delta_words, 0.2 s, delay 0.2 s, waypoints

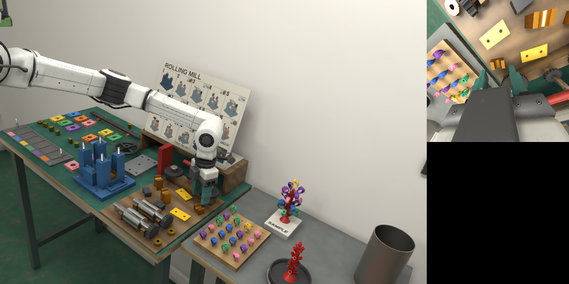R 40 665 899, 0 100 0, -52 0 86, 48. Base. Camera 741, 6 46 89, 99 -12 0

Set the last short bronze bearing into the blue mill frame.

R down 5 tipaway 0 B500500500
